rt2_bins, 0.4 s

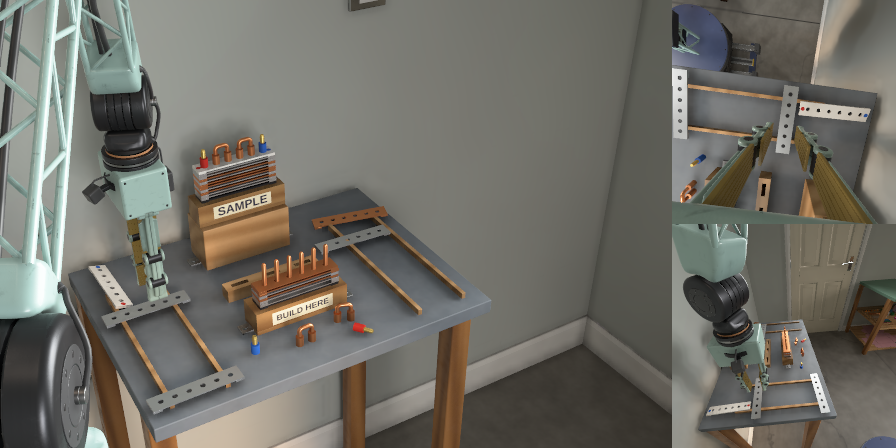R 682 -323 874, -1 -1 -100, 100 0 -1, 44. Base. Camera -597 18 1795, 74 -41 -53, -49 -87 -1

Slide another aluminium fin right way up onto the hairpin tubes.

0 130 133 115 128 128 128 191 128 128 128
